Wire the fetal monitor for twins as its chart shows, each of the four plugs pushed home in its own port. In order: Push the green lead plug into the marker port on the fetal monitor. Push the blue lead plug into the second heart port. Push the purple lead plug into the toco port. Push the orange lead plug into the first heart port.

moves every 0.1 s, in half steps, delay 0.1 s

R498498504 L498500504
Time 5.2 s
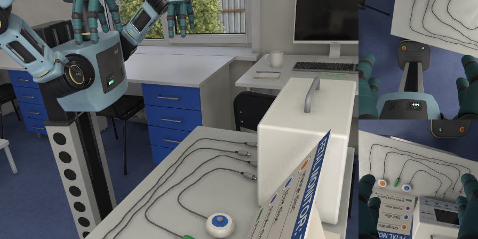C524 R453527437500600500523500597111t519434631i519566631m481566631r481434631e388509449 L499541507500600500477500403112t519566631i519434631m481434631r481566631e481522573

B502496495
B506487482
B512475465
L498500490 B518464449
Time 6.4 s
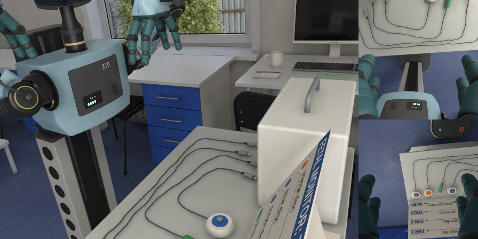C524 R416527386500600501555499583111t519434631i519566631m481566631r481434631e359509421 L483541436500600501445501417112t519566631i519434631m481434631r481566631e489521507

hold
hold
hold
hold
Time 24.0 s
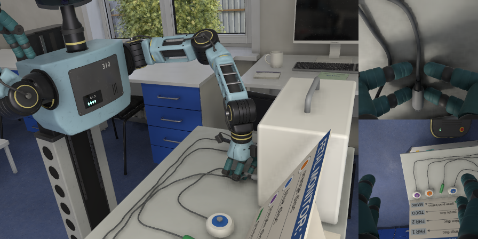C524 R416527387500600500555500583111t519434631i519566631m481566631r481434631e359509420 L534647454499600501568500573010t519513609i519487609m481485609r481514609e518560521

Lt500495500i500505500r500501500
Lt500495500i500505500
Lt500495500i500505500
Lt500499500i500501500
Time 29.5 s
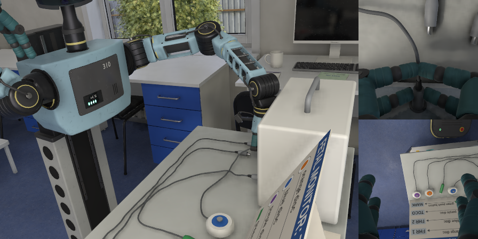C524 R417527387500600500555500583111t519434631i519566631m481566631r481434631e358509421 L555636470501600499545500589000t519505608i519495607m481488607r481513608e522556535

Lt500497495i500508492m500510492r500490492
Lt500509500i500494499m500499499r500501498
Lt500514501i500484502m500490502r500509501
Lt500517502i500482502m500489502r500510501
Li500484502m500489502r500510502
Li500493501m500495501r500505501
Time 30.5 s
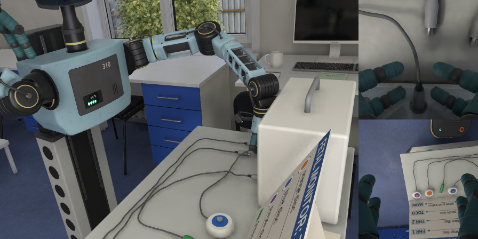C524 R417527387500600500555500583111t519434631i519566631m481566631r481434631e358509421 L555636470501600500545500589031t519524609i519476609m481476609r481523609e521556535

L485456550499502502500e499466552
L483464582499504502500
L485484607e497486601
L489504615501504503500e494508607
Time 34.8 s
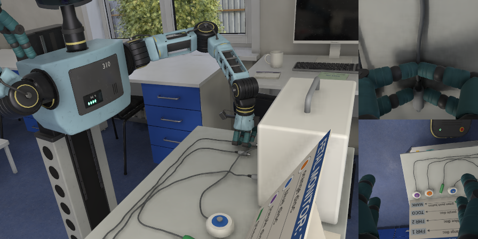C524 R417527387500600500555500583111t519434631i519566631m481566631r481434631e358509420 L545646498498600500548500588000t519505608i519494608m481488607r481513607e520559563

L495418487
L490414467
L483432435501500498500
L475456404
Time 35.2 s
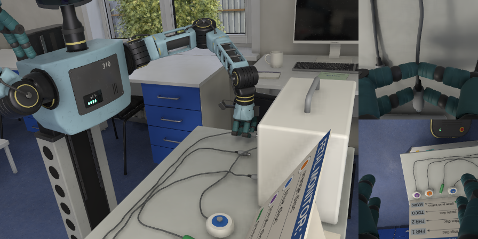C524 R416527388500600500555500583111t519434631i519566631m481566631r481434631e358509420 L544635497498600500548501588000t519505608i519494608m481488607r481513607e519556564

L470478380499500497500e515482397
L468490370
L467496367
L469502368497500497500
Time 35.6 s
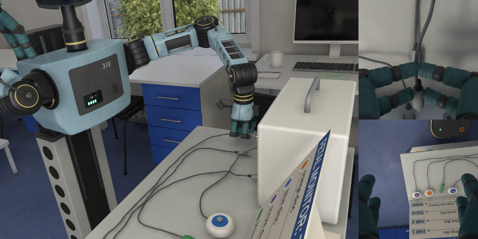C524 R417527387500600500555500583111t519434631i519566631m481566631r481434631e359509420 L541630480499600501548500588000t519505608i519494608m481488607r481513607e521553551

L482514383
L500530402
L515538430
L523538458
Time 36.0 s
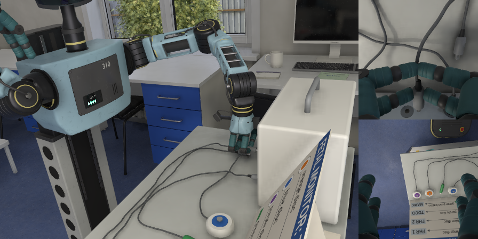C524 R416527387500600500555500583111t519434631i519566631m481566631r481434631e358509421 L537631461500600501548499588000t519505608i519494608m481488607r481513607e521555533

L520528480
hold
hold
hold
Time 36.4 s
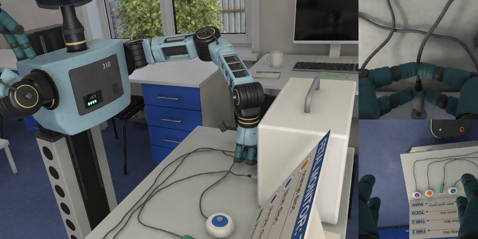C524 R417527387500600500555500583111t519434631i519566631m481566631r481434631e358509421 L540636455500600500548500588000t519505608i519494608m481488607r481513607e520559526

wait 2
L504500500
L511500496
L515500496
L516498494
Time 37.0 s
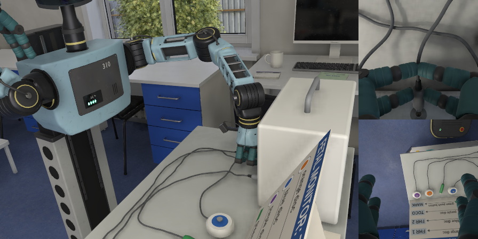C524 R416527387500600500555500583111t519434631i519566631m481566631r481434631e358509421 L541636455501600500548500588000t519505608i519494608m481488607r481513607e520559526

L516498494
L517498492
L519498491
L522498490
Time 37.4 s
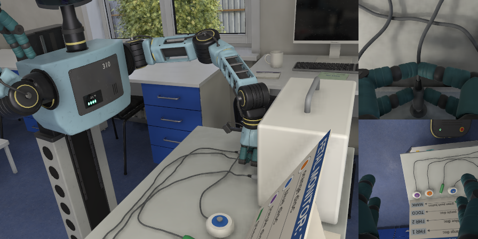C524 R416527387500600500555500583111t519434631i519566631m481566631r481434631e358509421 L544636454501600500548500588000t519505608i519494608m481488607r481513607e519560524

L521500492
hold
L506500501
L496500505m500515488
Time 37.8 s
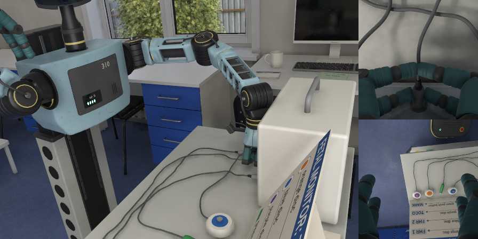C524 R416527388500600500555500583111t519434631i519566631m481566631r481434631e359509420 L546636453501600500548500588000t519505608i519494608m481488607r481513607e518561521

L495500507
hold
hold
hold
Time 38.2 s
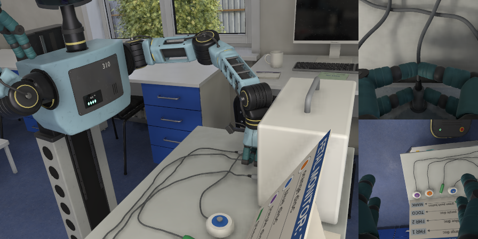C524 R417527387500600500555500583111t519434631i519566631m481566631r481434631e359509420 L545636453501600499548500588000t519505608i519494608m481488607r481513607e519561523

hold
hold
Lm500515489r500485489
Lt500496495i500509492m500510493r500490493
Lt500509500i500495499m500499499r500501499
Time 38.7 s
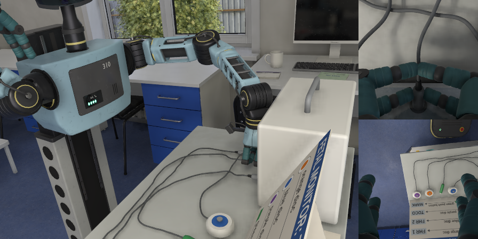C524 R417527387500600500555500583111t519434631i519566631m481566631r481434631e358509421 L545636453501600500548500588000t519505608i519494608m481488607r481513607e519561523

Lt500514501i500484501m500490502r500509502
Lt500517502i500482502m500489502r500510502
Lt500513501i500485501m500489502r500510502
Lt500506500i500493500m500495501r500505501
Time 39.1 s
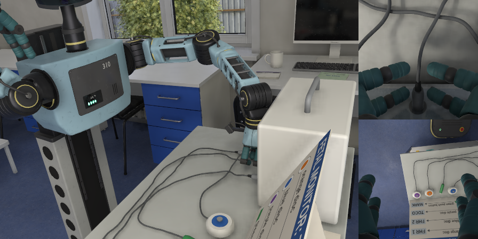C524 R416527387500600500555500583111t519434631i519566631m481566631r481434631e358509421 L545636453501600500548500588023t519520609i519481609m481480609r481520609e519561523

Li500498500
L497496503r500499500
L491478509r500499500
L485458524
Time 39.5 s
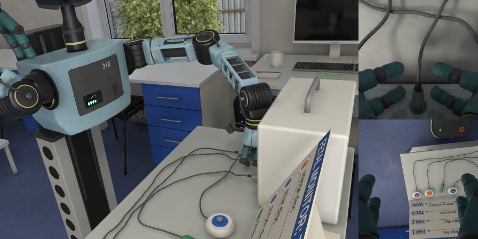C524 R417527387500600500555500583111t519434631i519566631m481566631r481434631e358509421 L545636453501600500548500588031t519523609i519476609m481476609r481523609e519561523

L483454558
L483464598500498500500
L486486625
L489506633501498503500
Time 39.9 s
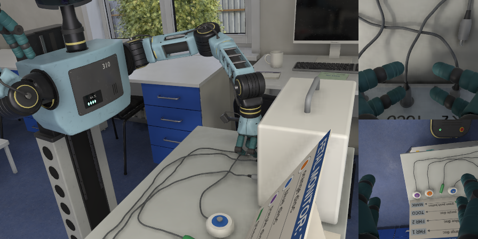C524 R416527387500600500555500583111t519434631i519566631m481566631r481434631e358509420 L543630462502600499547500588031t519523609i519476609m481476609r481523609e521556531

L490520616e501494601
L491524590
L493518556
hold
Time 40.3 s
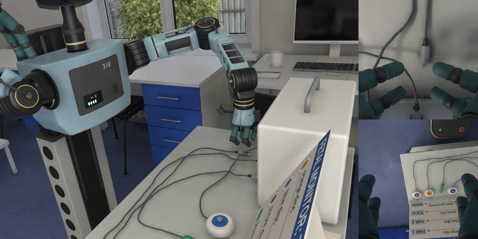C524 R417527388500600500555500583111t519434631i519566631m481566631r481434631e359509420 L542633479501600499547500588031t519523609i519477609m481476609r481523609e522554549

hold
L499500506
hold
hold
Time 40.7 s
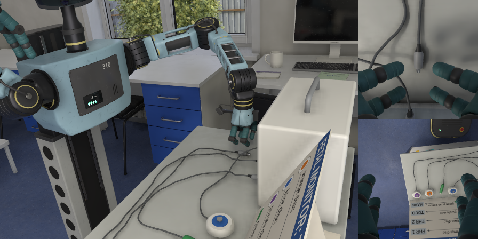C524 R417527387500600500555500583111t519434631i519566631m481566631r481434631e359509421 L541634482500600500547500588031t519523609i519477609m481476609r481523609e522554552

hold
hold
L483516508t500499500i500502499m500503499r500498499
L469532517501498503500t500497498i500505497m500506497r500495497
L460552522t500499499i500502499m500502499r500498499
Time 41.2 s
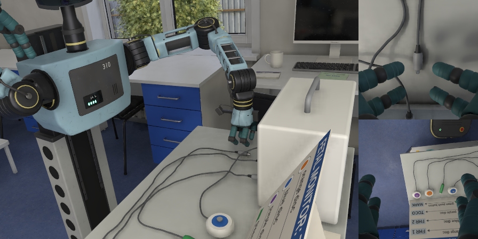C524 R417527387500600500555500583111t519434631i519566631m481566631r481434631e359509421 L540635482500600500547500588029t519523609i519477609m481477609r481522609e522554552

L462560521t500496499i500505498m500505498r500495498
L472560514501500503500t500500501i500500501m500501501r500500501
L483552508t500497499i500504498m500505498r500496498
L491534505t500500501i500499502m500499502r500502502
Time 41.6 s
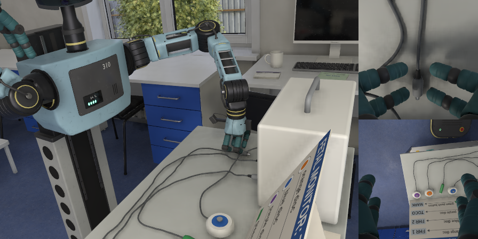C524 R417527388500600500555500583111t519434631i519566631m481566631r481434631e359509421 L535644485499600501546500589023t519520608i519481608m481481608r481519607e522557553

L497518503
Lm500497502
Lt500496501i500504501m500504501r500496501
hold
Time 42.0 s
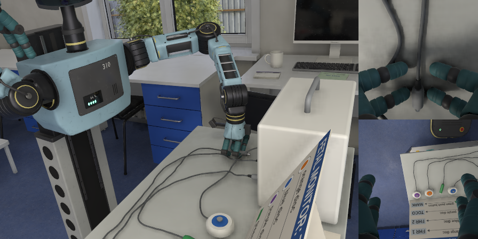C524 R416527387500600500555500583111t519434631i519566631m481566631r481434631e359509421 L535647485499600501546500589023t519520609i519481609m481482608r481519608e522559553

Lt500495500i500505500
Lt500495500i500505500m500504501r500496501
Lt500495500i500505500m500500501r500500501
Lt500495500i500505500
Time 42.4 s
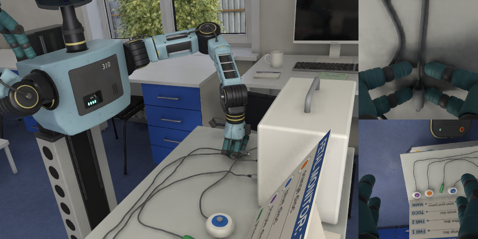C524 R416527387500600500555500583111t519434631i519566631m481566631r481434631e359509420 L535647485499600500546500589011t519514609i519486609m481486609r481515609e522559553

Lt500495500i500505500m500499500r500501500
Lt500495500i500505500
Lt500495500i500505500
Lt500495500i500505500
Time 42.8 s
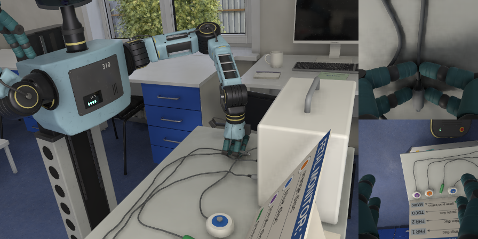C524 R416527387500600500555500583111t519434631i519566631m481566631r481434631e359509420 L535647485499600500546500589001t519508609i519491609m481486608r481515608e522559553

Lt500495500i500505500
Lt500497498i500504497m500504498r500496498
Lt500493494i500511491m500511493r500488493
Lt500489490i500517485m500517488r500483488
Lt500489490i500517484m500517487r500483487
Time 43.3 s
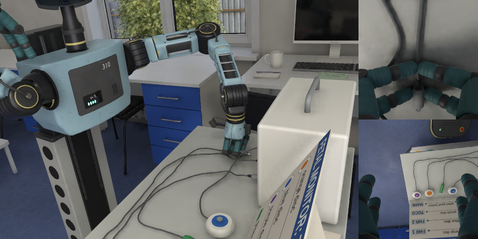C524 R416527387500600500555500583111t519434631i519566631m481566631r481434631e359509420 L535647485498600501546500589000t519506609i519492609m481487608r481514608e522559553

Li500516486r500484488
hold
L499500502
L499490502
L499478502
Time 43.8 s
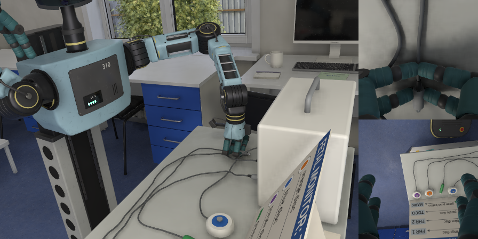C524 R416527387500600500555500583111t519434631i519566631m481566631r481434631e359509420 L535647485499600501546500589000t519505608i519494608m481488608r481513608e522559553

L499452502
L501430503
L516414509
L538414519499500497500
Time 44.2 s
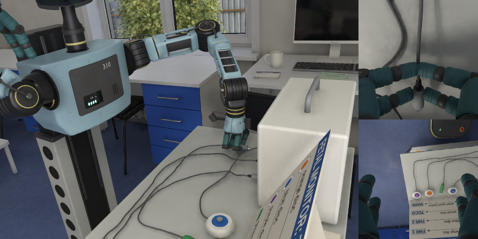C524 R417527387500600500555500583111t519434631i519566631m481566631r481434631e359509421 L535640485498600501546500589000t519505608i519494608m481488608r481513608e522557554

L569436533e492476523
L597464543500500496500e494488519
L606496538499502497500
L601520525
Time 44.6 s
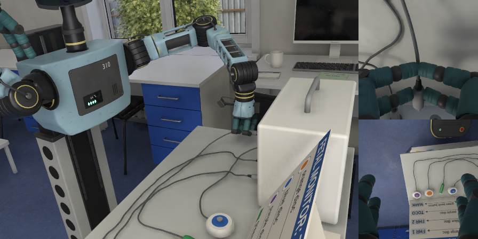C524 R416527387500600500555500583111t519434631i519566631m481566631r481434631e359509420 L546630490500600500546500589000t519505608i519494608m481488608r481513608e520553559

L579534509499500497500
L556538496
L533530495
hold
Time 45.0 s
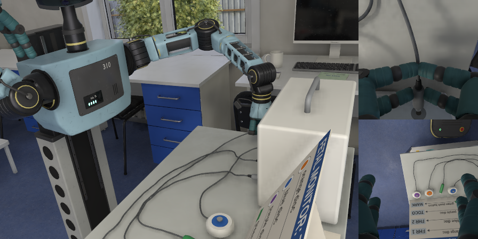C524 R417527387500600500555500583111t519434631i519566631m481566631r481434631e359509421 L558635491500600499546500589000t519505608i519494608m481488608r481513608e521556556

hold
hold
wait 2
L503498497
L510498493500502500500
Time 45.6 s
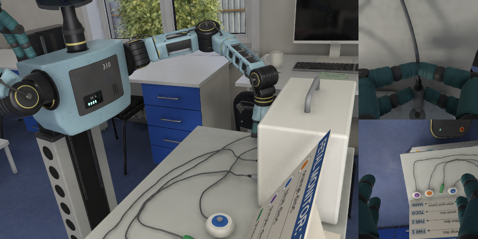C524 R417527388500600500555500583111t519434631i519566631m481566631r481434631e359509421 L560636491501600499546500589000t519505608i519494608m481488608r481513608e522557554

L515498491
L515498491
L515498491
L517498492
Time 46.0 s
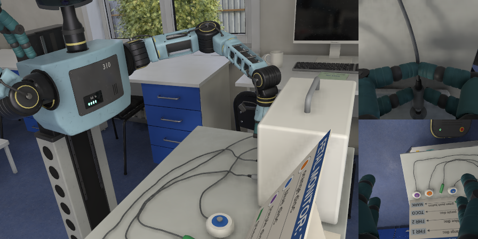C524 R417527387500600500555500583111t519434631i519566631m481566631r481434631e359509421 L561636490501600500547500588000t519505608i519494608m481488608r481513608e522558552

L519498491
L523498488499500497500
L520498489
hold
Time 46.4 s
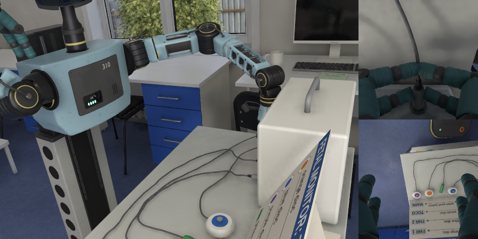C524 R416527388500600500555500583111t519434631i519566631m481566631r481434631e359509421 L564636488501600500547500588000t519505608i519494608m481488608r481513608e522559549

L505500498
L494498504
L491498505
hold
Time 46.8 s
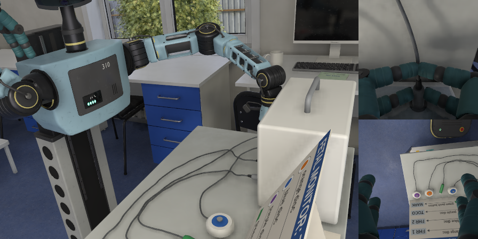C524 R416527388500600500555500583111t519434631i519566631m481566631r481434631e359509420 L565636488502600499547500588000t519505608i519494608m481488608r481513608e522559549

hold
hold
hold
hold
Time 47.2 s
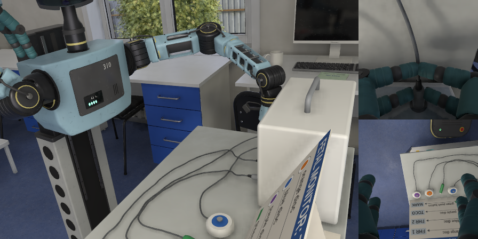C524 R417527387500600500555500583111t519434631i519566631m481566631r481434631e359510421 L564636488502600499547500588000t519505608i519494608m481488608r481513608e522558550

Lm500515488
Lt500496495i500508492m500510492r500490492
L495500502500500500500t500509499i500494498m500498498r500501498
Lt500514501i500484501m500490501r500509501
Lt500517502i500482502m500489502r500510502
Lt500513502i500485502m500489502r500510502
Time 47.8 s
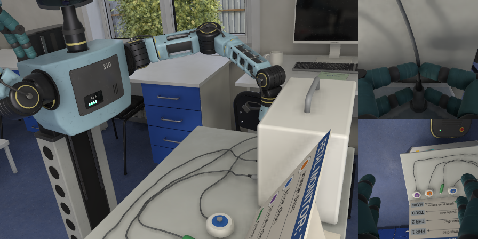C524 R417527387500600500555500583111t519434631i519566631m481566631r481434631e358510421 L564636488501600499547500588005t519512607i519490607m481485607r481516607e522558549

Lt500506501i500493501m500495501r500505501
Li500498500r500501500
L499496502
L493480506
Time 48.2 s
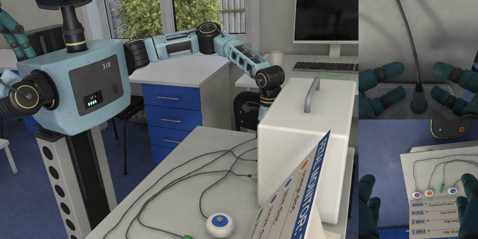C524 R417527387500600500555500583111t519434631i519566631m481566631r481434631e359509421 L564636488501600499547500588031t519523609i519477609m481476609r481524609e522559549

L483460508t500503502i500497502m500497502r500503502
L467438510
L448424508i500497502m500497502
L425420506t500514511i500489510m500489510r500511510
